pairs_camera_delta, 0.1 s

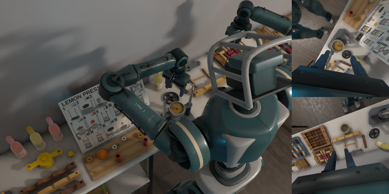R 431 -256 1398, 1 58 81, -89 37 -25, 26. L 130 -33 1283, 1 58 82, -78 -50 37, 66. Base. Camera 1321, -1 -58 -81

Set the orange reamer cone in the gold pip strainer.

R: position x=-1 y=+0 z=+0 rotation rx=+0.0 ry=+0.0 rz=+0.0 | L: position x=-45 y=+11 z=-24 rotation rx=+0.0 ry=-0.2 rz=-0.3 | base forward=+0 left=+0 turn_left=+0.0
